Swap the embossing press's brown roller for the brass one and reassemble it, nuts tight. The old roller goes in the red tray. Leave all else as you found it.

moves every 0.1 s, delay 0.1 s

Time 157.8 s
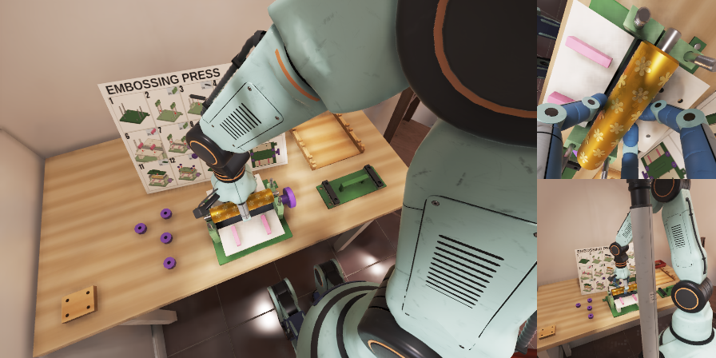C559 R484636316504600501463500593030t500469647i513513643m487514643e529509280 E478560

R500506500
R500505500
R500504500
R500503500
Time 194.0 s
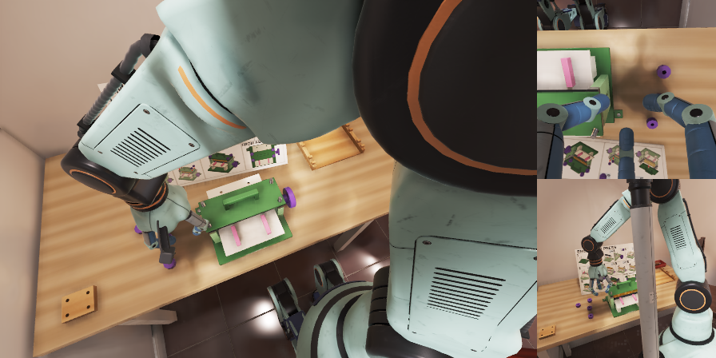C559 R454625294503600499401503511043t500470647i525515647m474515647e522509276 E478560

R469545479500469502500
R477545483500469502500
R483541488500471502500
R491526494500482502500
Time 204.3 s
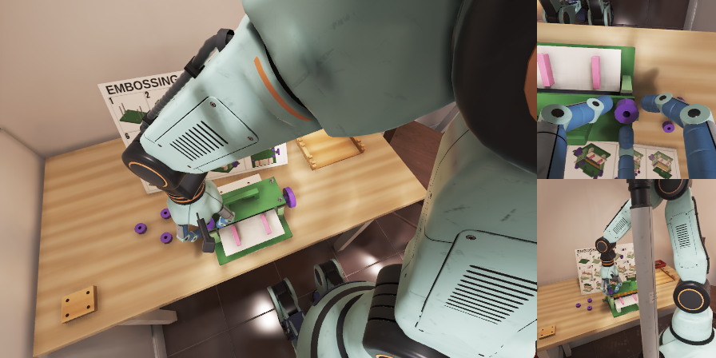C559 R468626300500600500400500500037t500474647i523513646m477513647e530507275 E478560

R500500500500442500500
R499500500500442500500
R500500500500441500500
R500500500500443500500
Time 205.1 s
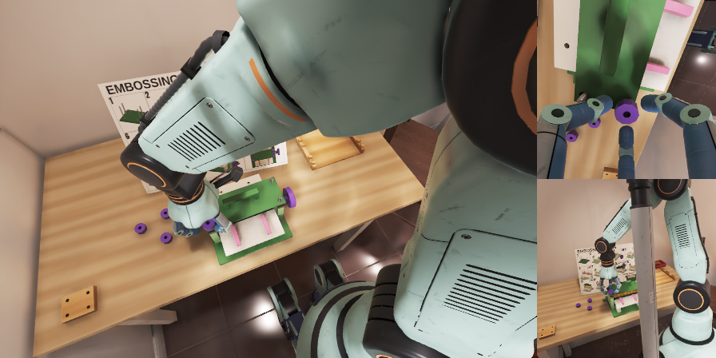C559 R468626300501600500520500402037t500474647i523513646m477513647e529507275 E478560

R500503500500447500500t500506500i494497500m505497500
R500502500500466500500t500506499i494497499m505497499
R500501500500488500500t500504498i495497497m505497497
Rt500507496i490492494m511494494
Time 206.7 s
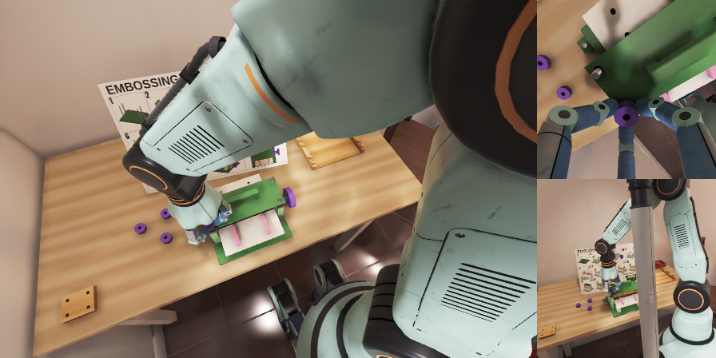C559 R468627300501600500574499432022t500481646i516510646m484509646e529508275 E478560

R499499501501537500500
R500499501501553500500i485489491m514490492
R500499500500557501500
R500499500500559500500
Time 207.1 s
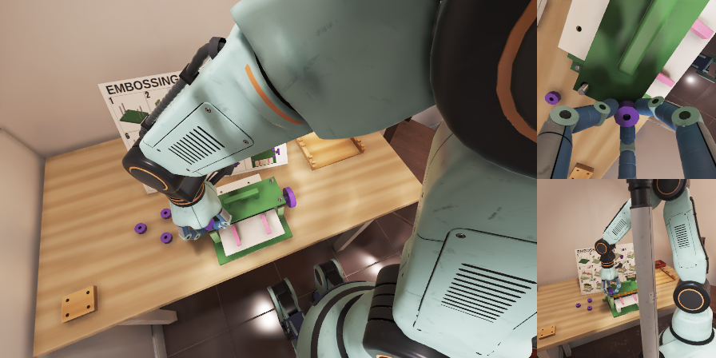C559 R468627300501600500525500403021t500482646i516510646m485510646e529507275 E478560

R500499501500558500500
R500499501500557500500
R500499500500558500500
R500499500500558500500
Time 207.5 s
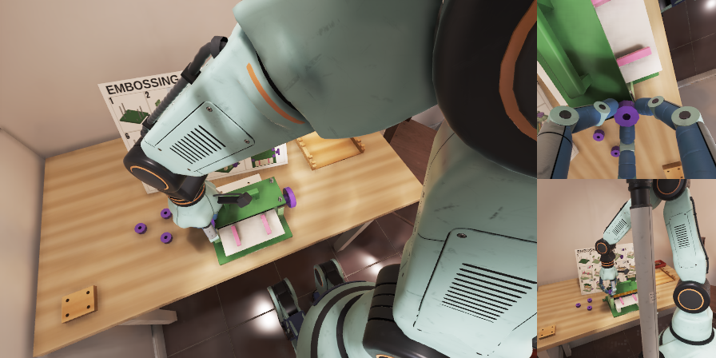C559 R468627300500600500441500419021t500481646i517509646m485510646e529507275 E478560

R500499500500558500500i484491491m513490492
R500499500500558500500
R500499500500558500500
R500499500500558500500
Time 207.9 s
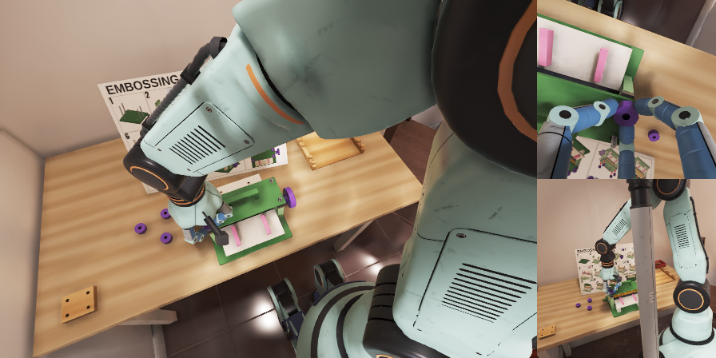C559 R468627300500600500400500494021t500481646i516509646m485509646e529507275 E478560

R500499500500558500500
R500499499500557500500
R500499499500558500500
R500499500500558500500
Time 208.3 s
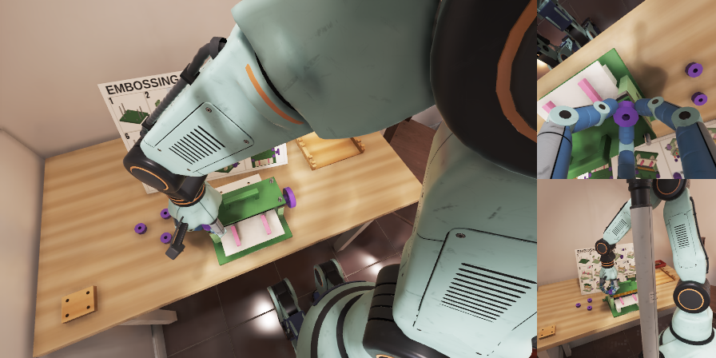C559 R468627300501600500432500573021t500481646i516510646m484509646e529508275 E478560

R500499500500559500500
R499499499500559501500t500513494m513490492
R499499499501558500500
R499499500500558500500
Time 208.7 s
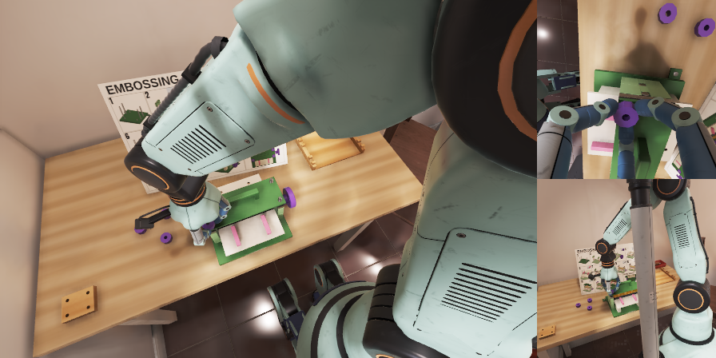C559 R468628300500600500513500599021t500481646i515510646m484509646e529508275 E478560

R499499500500559500500
R499499500500558500500
R499499500501558500500
R499499500501558500500i487489492m514489492
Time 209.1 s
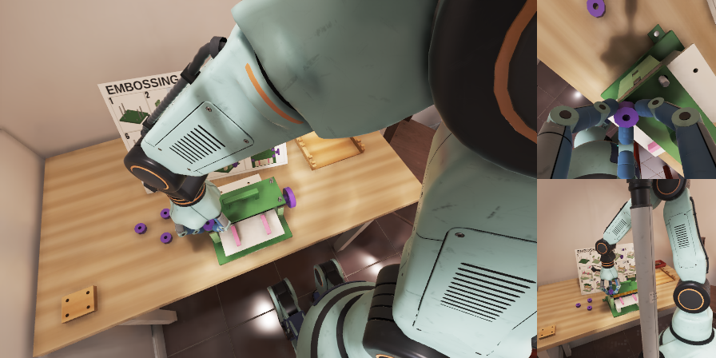C559 R468628300501600500585500552021t500481646i515510646m483509646e529508275 E478560

R499499500500558500500
R499499500500545500500t500506497i493494496m507494496
R499499500500523500500t500499500i499500500m500500501
R499498500500507500500t500498500i501501500m498501500
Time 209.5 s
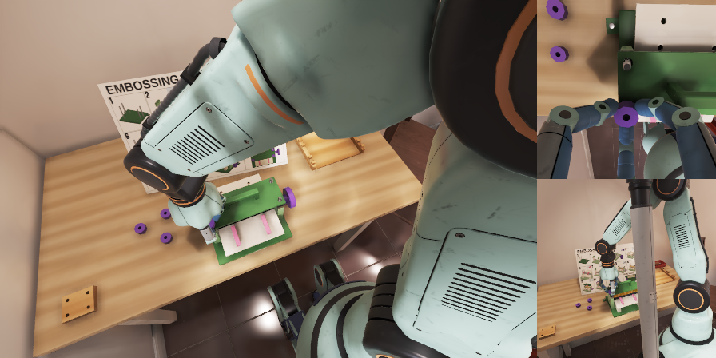C559 R468628300501600500599499483022t500481646i516510646m483509646e529508275 E478560

R499498500500500500500t500496500i503502500m496501500
R500498500500485500500t500494500i505503499m495502499
R500497500500462500500i506502499m495503499
R500497500500447500500i505501500m497502500
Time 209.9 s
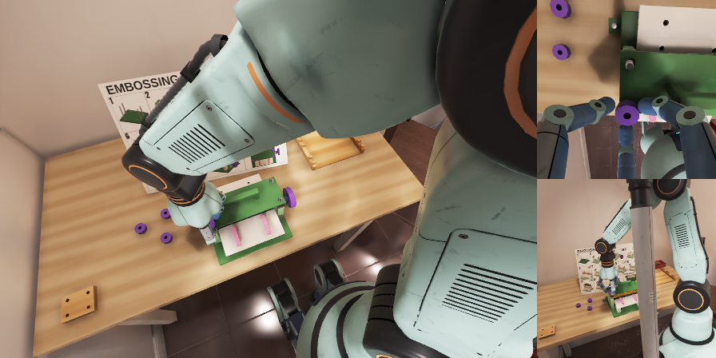C559 R468627300501600500600499497032t500476646i520513646m479511646e529507275 E478560

R500498500500443500500i502500500
R500499500500443500500i500500501
R500500500500442500500
R500500500500443500500
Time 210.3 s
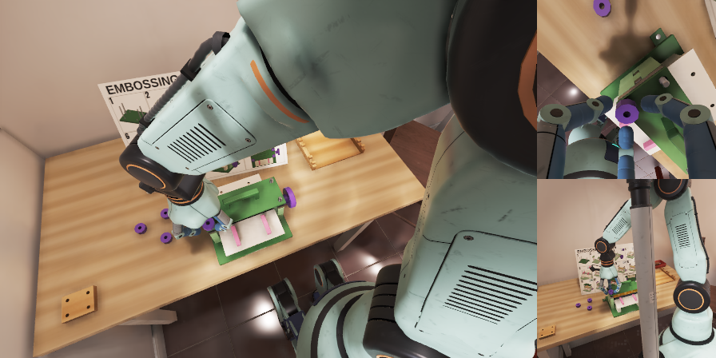C559 R468626300501600501567499575037t500474646i523514646m477513646e530507275 E478560

R500500500499443500500
R500500500499442500500
R500500501500441500500
R500500501500441500500
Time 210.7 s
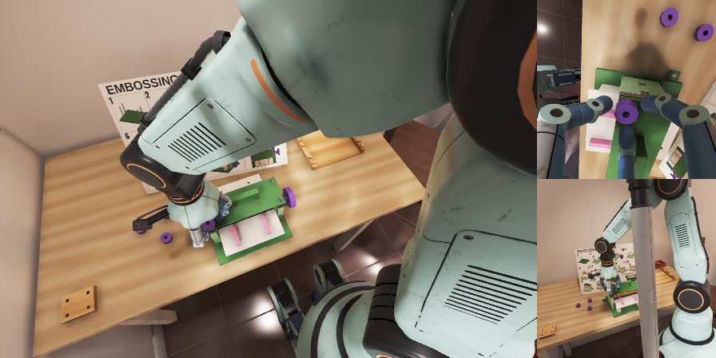C559 R468626300500600500485500599037t500474646i523514647m477513646e530507275 E478560

R500500500500442500500
R500501500499442500500m499502501
R500500500500442500500
R500500500500443500500
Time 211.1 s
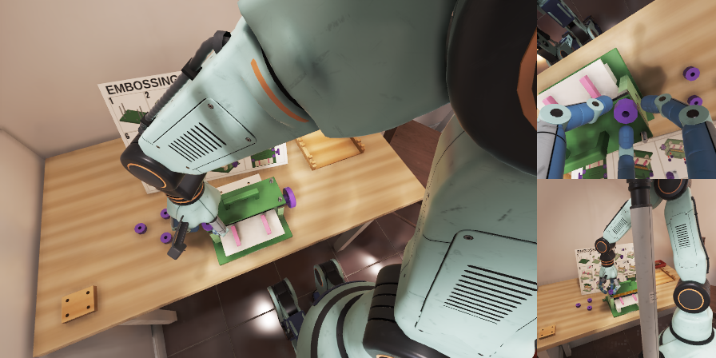C559 R468626300500600500414500551037t500474646i523514647m477513647e530507275 E478560

R500500500500443500500
R500500500500442500500
R500500500500441500500
R500500500500442500500
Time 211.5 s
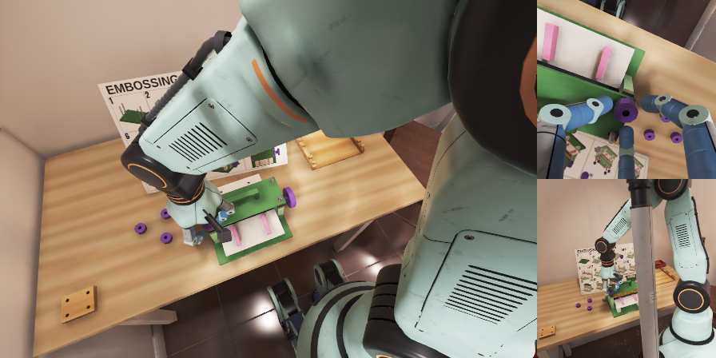C559 R468626300500600500406500467037t500474646i523514647m477513647e530507275 E478560

R500500500500443500500
R500500500500442500500
R500500500500442500500
R500501500500441500500
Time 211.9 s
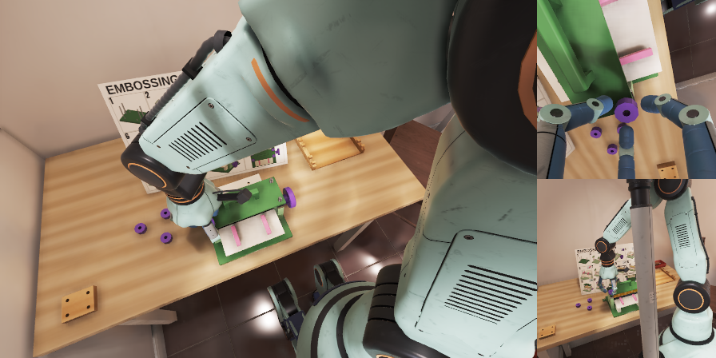C559 R468626300500600500465500406037t500474646i523514647m477513647e530507275 E478560

R500502500500441500500
R500503500500442500500t500510501i495497500m505497500
R500504500500443500500
R500503500500455500500t500505500i495497500m505497500
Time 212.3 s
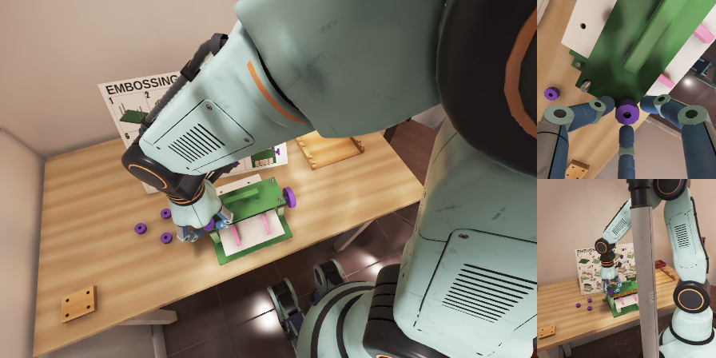C559 R468627300501600500551500414030t500479647i521512647m479512647e529507275 E478560

R500501500500479500500t500501499i495497499m505497499
Rt500504499i498498499m502499499
Rt500508497i494496497m506497497
Rt500511496i490494495m510495495
Rt500513495i488492494m512493494
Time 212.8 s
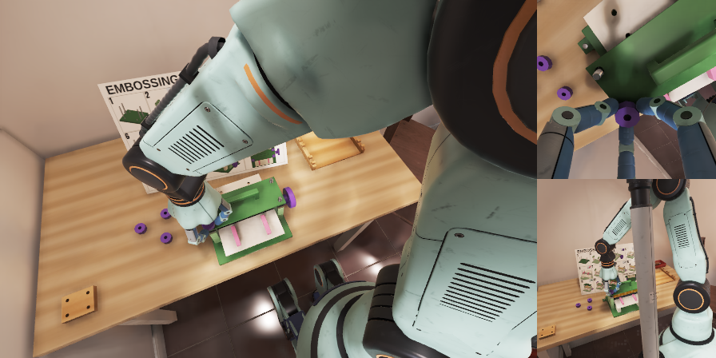C559 R468627300501600500574500432023t500482647i518511647m483510646e529508275 E478560

Rt500513494i486491493m513492493
R501499499500513500500t500515493i484490491m515490492
R501500499500536500500
R500500499500553500500t500514493
R500499499500558500500i484492492
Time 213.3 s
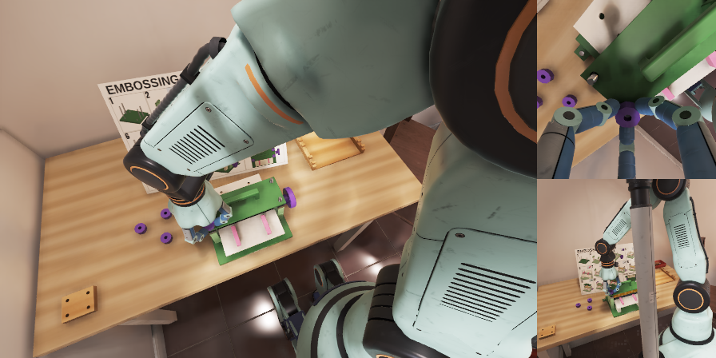C559 R468628300500600500555500416021t500483647i517509646m484510646e529508275 E478560

R500499499500558500500
R500500499500560500500
R499500499500559500500
R499499499500559500500
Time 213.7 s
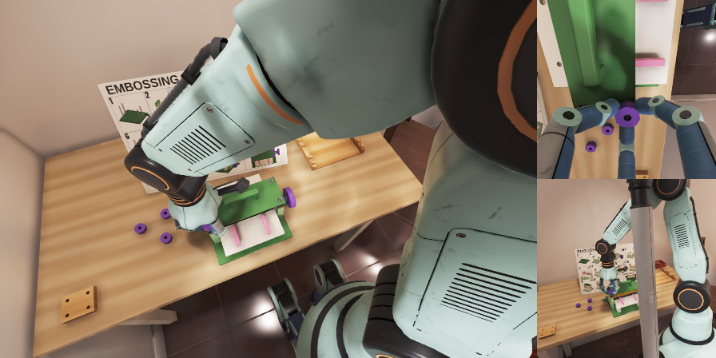C559 R468628300500600500471500404021t500483647i517509646m484510646e529507275 E478560

R499499499500559500500
R499500499500558500500i483493491m513490492
R499500500500559500500
R499499500500559501500
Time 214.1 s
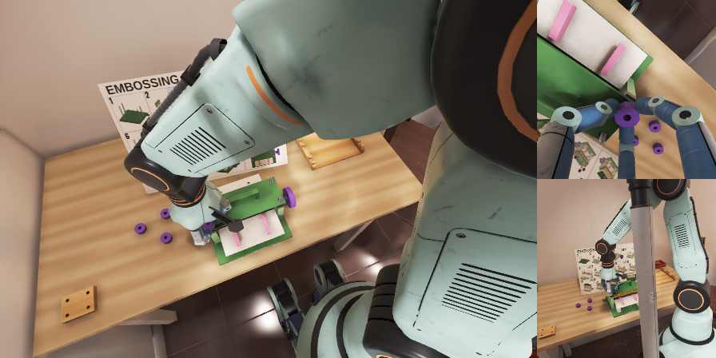C559 R468628300501600500408501462021t500483647i517509646m484509646e529508275 E478560

R498499500500559501500
R498500500500559501500
R498499501500559500500
R499499501500559500500t500515493i485493492m514490492
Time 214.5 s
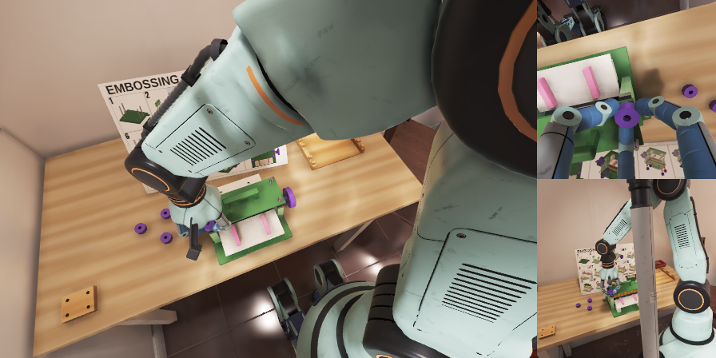C559 R468628300500600500412500547021t500483647i516510646m483509646e529507275 E478560

R499500501500558501500
R499499501500559501500
R499499501500559500500
R499500501500559500500
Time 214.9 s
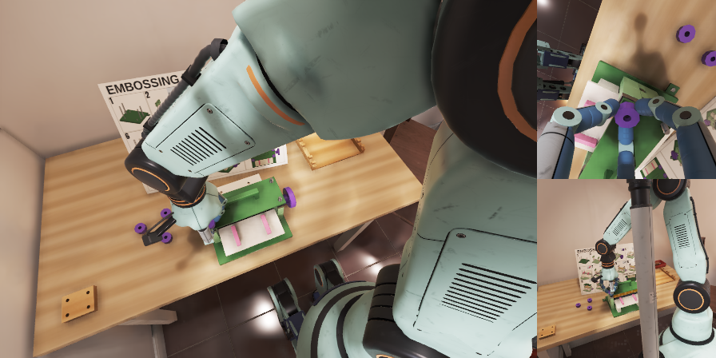C559 R468628299500600500479500598021t500483647i516510646m483509646e529507275 E478560

R500499501501559500500
R500499501501558500500
R500500501500558500500
R500499501500558500500
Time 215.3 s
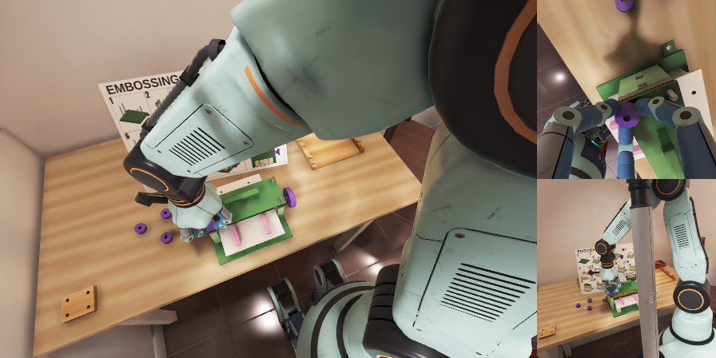C559 R468628300500600500563499578021t500483647i516510646m483509646e529508275 E478560

R501499500500558500500
R501500500500558500500
R501499500500546500500t500508497i493496497m507495497
R500499500501522499500t500499500i499500500m500499500
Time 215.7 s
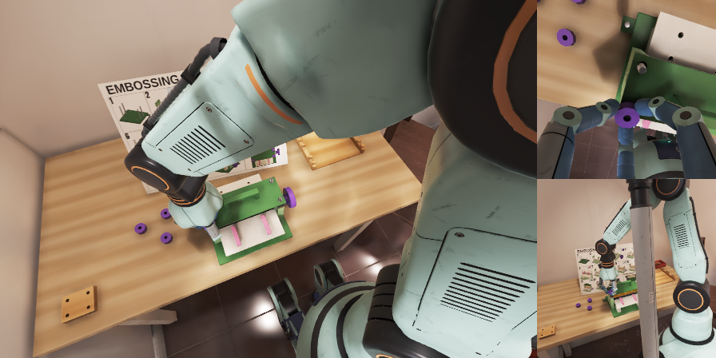C559 R468628300500600500600500500021t500483647i516510646m483509646e529508275 E478560

R500499500501507499500t500498500i502501500m498501500
R500499499500500500500t500496500i503502500m496502500
R500498500500485500500t500491499i506504499m494504499
R501496500500462500500t500493500i507505500m495503500
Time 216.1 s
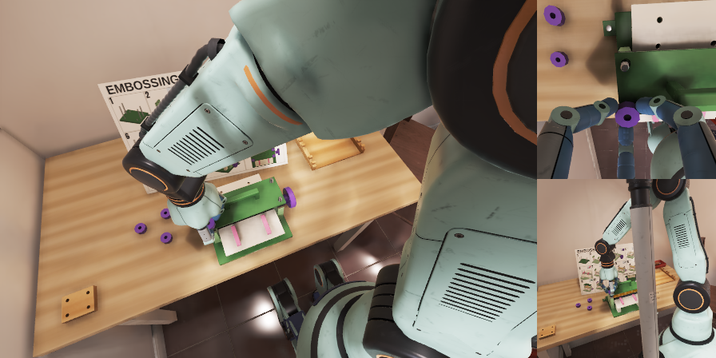C559 R467628300501600500598500481026t500480647i518511647m481510647e529508275 E478560

R500496500499447500500i505503500m498502500
R500498500499443500500t500499500i501500501
R500500500500441500500
R500500500500441501500
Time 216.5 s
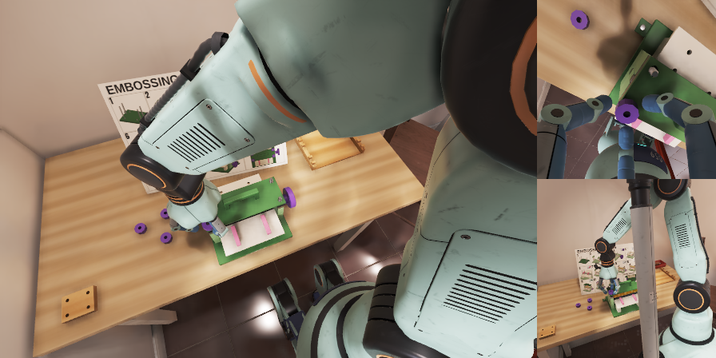C559 R468626300501600500587499549039t500473647i524514646m477513646e529507275 E478560

R500500500500441500500i499499500
R500500500500441500500
R500500500500441500500
R500500500500441500500
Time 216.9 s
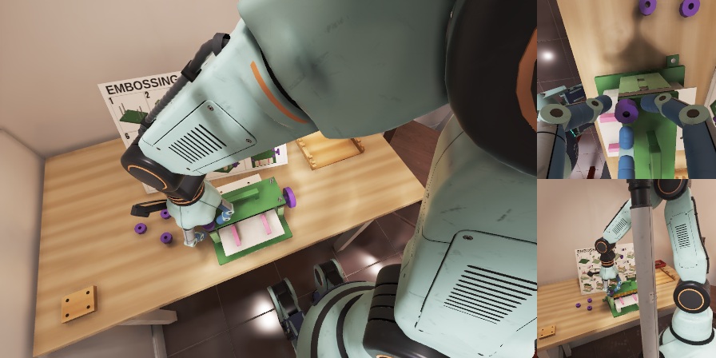C559 R468626300500600501517499599038t500473647i523513647m477513646e530507275 E478560

R500500500500442500500
R499500501500442500500
R500501501499441500500
R500500500499441500500
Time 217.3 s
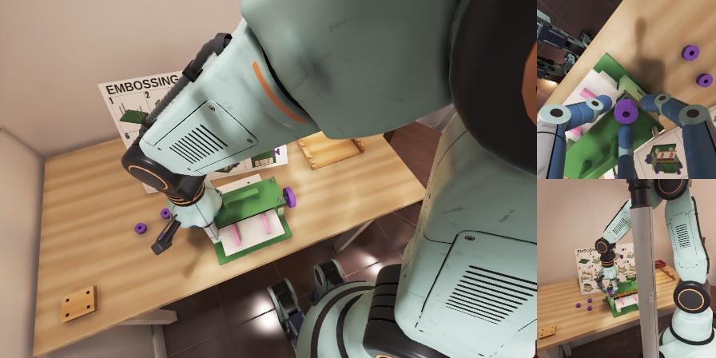C559 R468626300500600501434499575037t500473647i523513647m477513646e530507275 E478560

R500500500500442500500
R500500500500441500500
R500500500500441500500
R500500500500442500500
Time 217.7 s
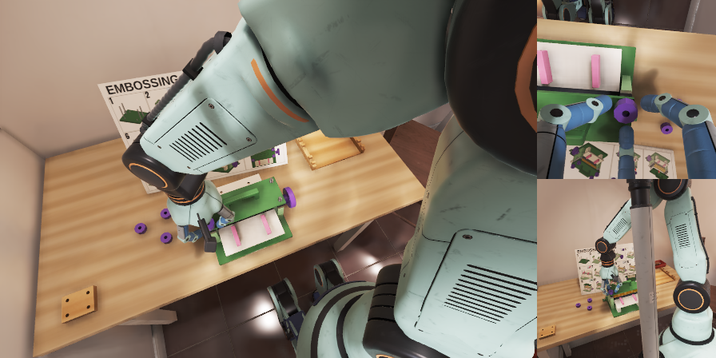C559 R468626300500600500400500495037t500473647i523513647m477513646e530507275 E478560

R500500500500442500500
R500500500500441500500
R500501500500442500500
R500502500500442500500
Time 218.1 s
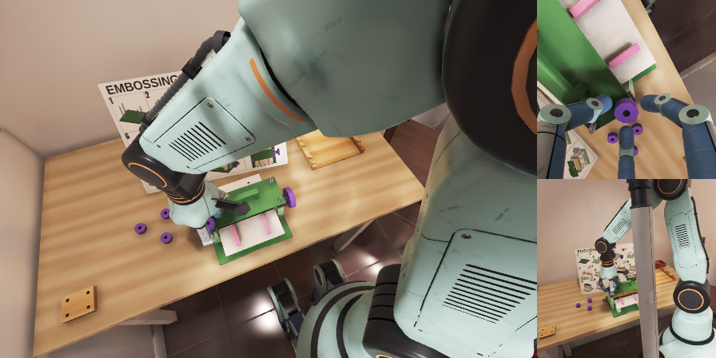C559 R468626300500600500441500420037t500473647i523513647m477513646e529507275 E478560

R500503500500441500500t500511500i495497500m509495501
R500504500500441501500
R500503500500455501500t500506500i495497500m505497500
R500501500500478500500i495497499m502499499
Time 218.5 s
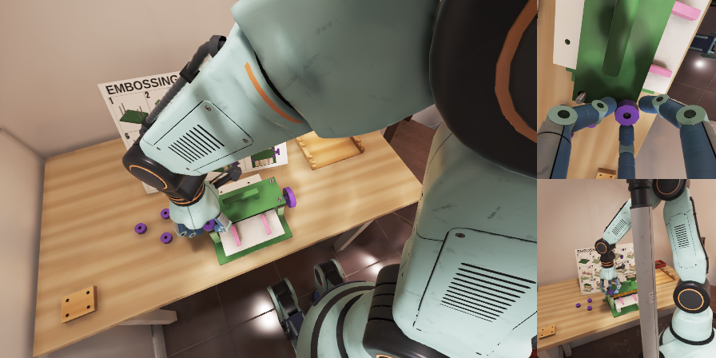C559 R468627300500600500525500403026t500481647i520511647m482510647e529508275 E478560

Rt500504498m506497497
Rt500510496i492494496m512494495
Rt500512495i489493494m515492493
Ri489492494
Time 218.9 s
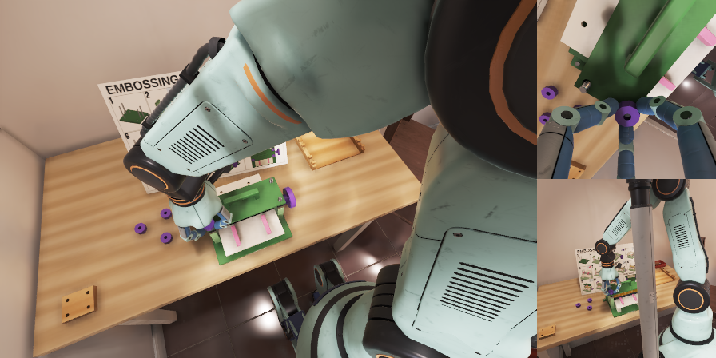C559 R468628300500600500543500410023t500482647i518511647m483509647e528508275 E478560

hold
R501500500500514500500
R500500500500537500500
R500500500500553500500t500511495i488493494
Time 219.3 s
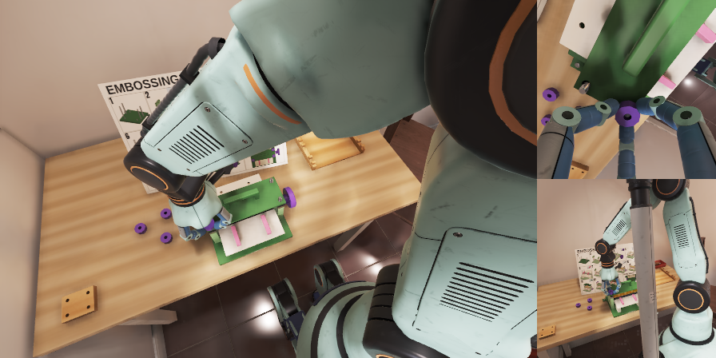C559 R468628300500600500535500406022t500482647i518510647m484510647e528508275 E478560

R501500500500558500500t500513494i486492493m514490492
R501500500500559500500t500514493i484492491m515489491
R501500499500558499500t500515493i483491491m516488490
R500500499500558499500
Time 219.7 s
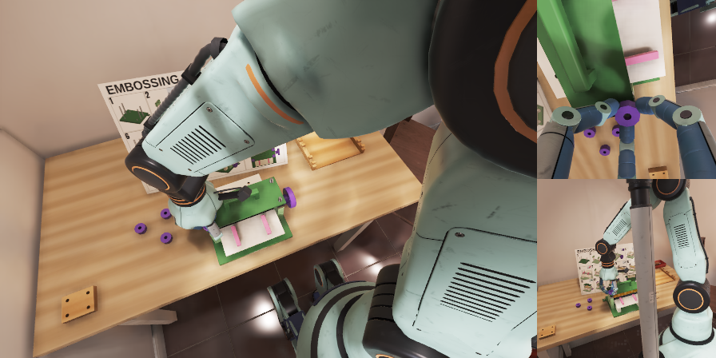C559 R468628300500600500454500411021t500482647i518509646m485510647e529508275 E478560

R500500499500559500500i484491492
R500499499500559500500
R500499499500559500500
R499500499500558500500
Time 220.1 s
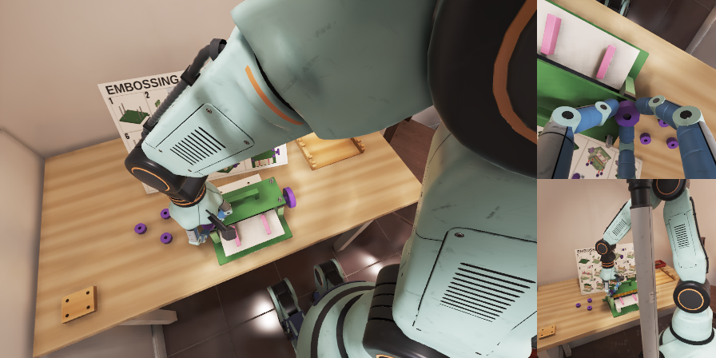C559 R468628300500600500402500480021t500482647i518509646m484509647e528508275 E478560

R499500499500559501500
R499499499500558501500
R499500499500558500500
R498500499500559500500
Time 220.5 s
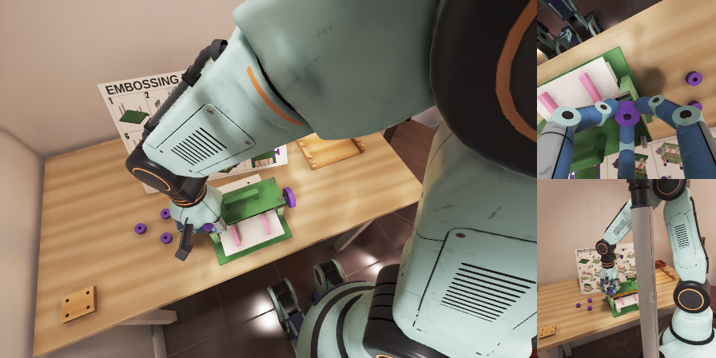C559 R468628300500600500422500563021t500482647i518509646m485510647e529508275 E478560

R498499499500559501500i483494491m515486491
R498499500500554501500
R497500500500546501500i481496491m512484491
R496500501500531501500i479498491
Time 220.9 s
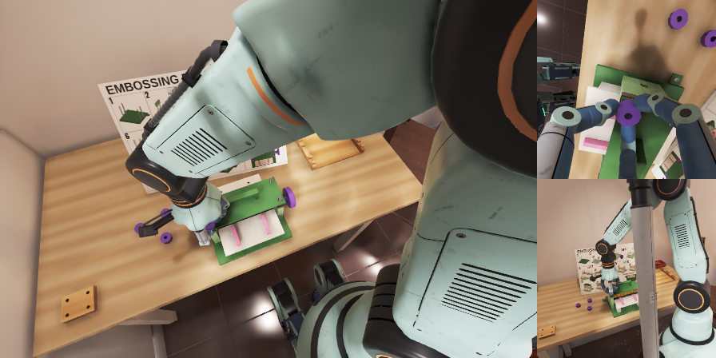C559 R468628300501600500497500600021t500483647i520506646m487510646e529508275 E478560

R496499501500514501500
Ri478499491m510484492
hold
hold
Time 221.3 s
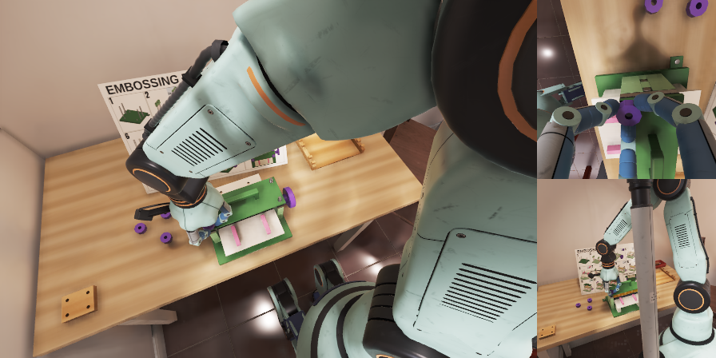C559 R468628299500600500524500597021t500483647i520506646m487509646e529508275 E478560

R497499502t500507497i490498496m506493496
Rt500499500i500499500m501501500
Rt500498500i502501500m499502500
R497499502500501500500t500496500i503503500m497502500
Rt500493499i506506500m493504499
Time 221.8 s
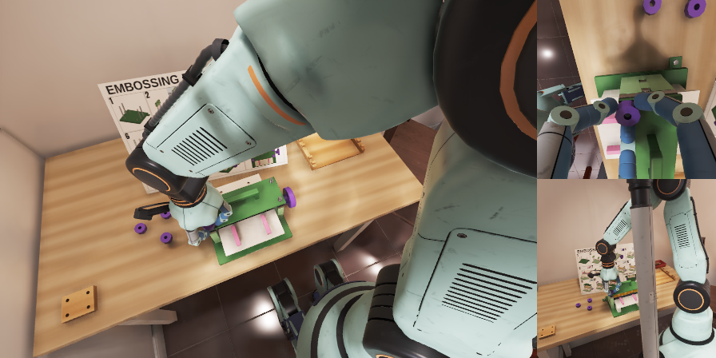C559 R468628300500600500525500597026t500480647i522506646m484511647e529507275 E478560

Rt500493499i502505500m492504499
Ri499504500m494502499
Rt500499500m497500500
Ri499501500
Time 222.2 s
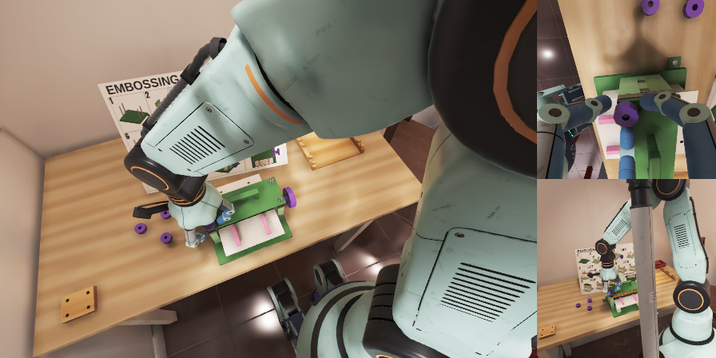C559 R468628300500600500525500597038t500472646i524512646m477514646e529508275 E478560

R500499500i499501500
R500498500
R500498500
R500497500
R500497500
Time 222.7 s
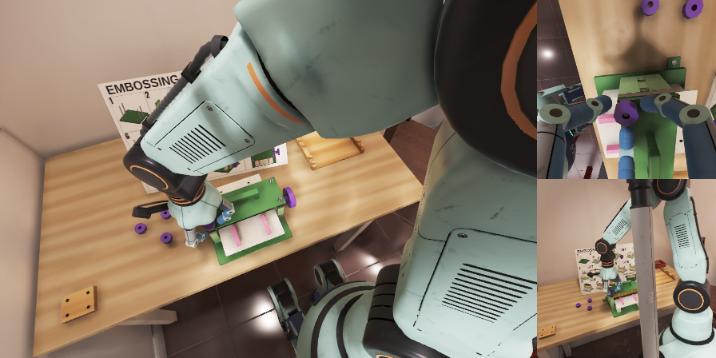C559 R468627300500600500525500597038t500473646i523513646m476514646e529507275 E478560

R500498500
hold
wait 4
R500501499
hold
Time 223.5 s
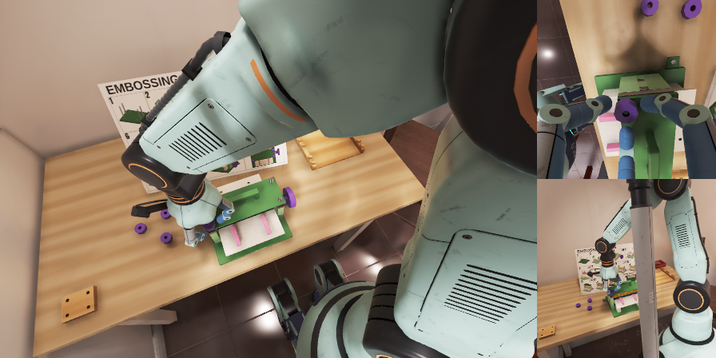C559 R468626300500600500525500597038t500473646i523513646m476514646e530507275 E478560

R500500500
hold
hold
R500488500500482500500
R499476500500465500500
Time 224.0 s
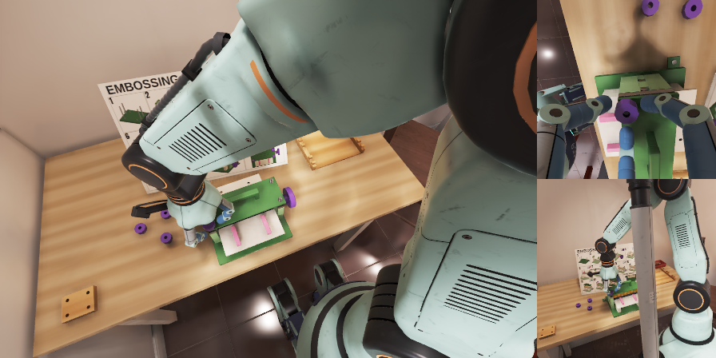C559 R468626300501600500521500598038t500473646i523513646m476514646e530507275 E478560

R492477501500460500500
R481487503500458500500t500497500i503502500m498501500
R467502505500459500500
R455513506500459500500
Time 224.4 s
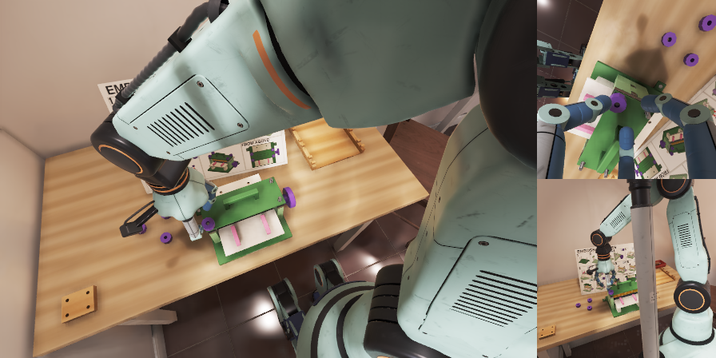C559 R462618301500600500461500592040t500472646i524514646m476514646e531507274 E478560

R451522507500458500500
R452528507500458500500
R453530506500459501500
R453531506500458501500
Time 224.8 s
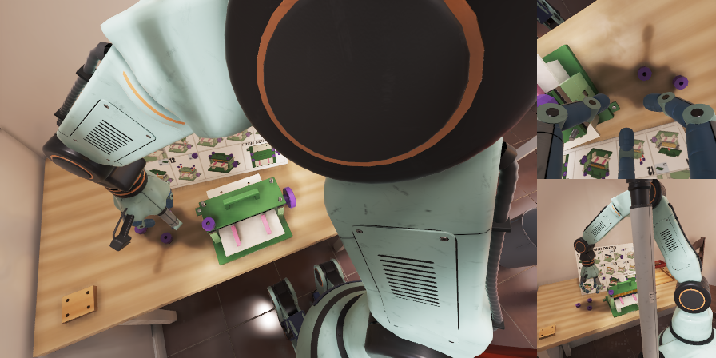C559 R441628304501600500414501551043t500470646i526515646m475515646e512515280 E478560

R454531507500458501500
R455531507500458501500
R463532505500459502500
R474530503500461502500
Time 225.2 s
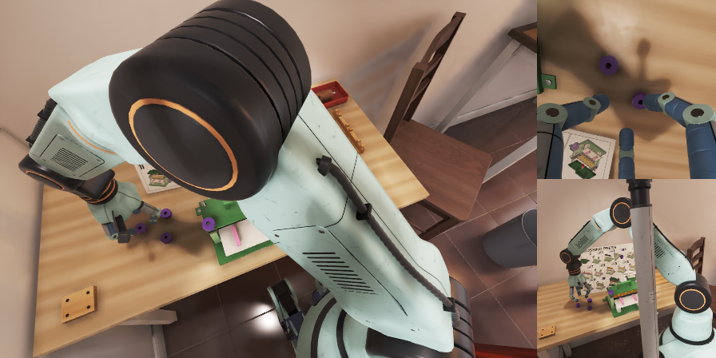C559 R422642307501600500400501490043t500470646i526515646m475515646e493529285 E478560

R487518502500476501500
R496506501501492501500
hold
hold
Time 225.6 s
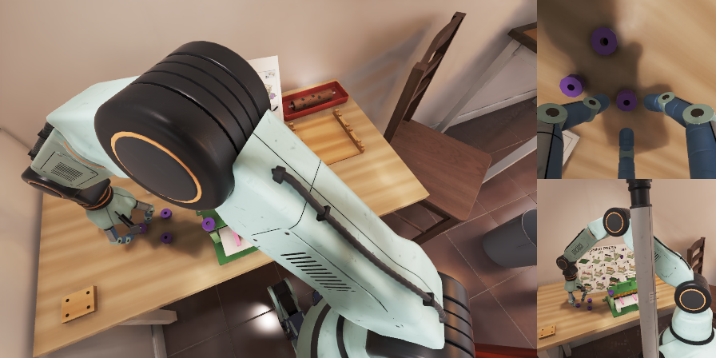C559 R417648307500600500408500461043t500470646i526515646m475515646e486537286 E478560

R501507500
R502513499t500506500i495497500m504497500
R501515499t500512500i490494500m510494500
R500513499t500512500i490494500
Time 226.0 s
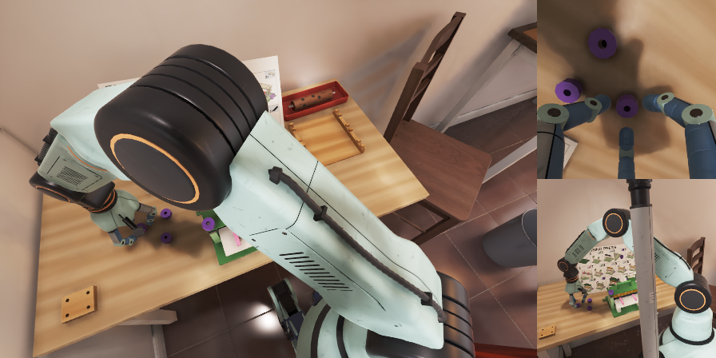C559 R417652307500600500408500462038t500474647i524514646m476513646e485538286 E478560

R500508500t500501500i498499500m502499500
R500502500t500505498i493496497m507496497
Rt500510496i487493494m512493494
Rt500507497i491495496m509495496
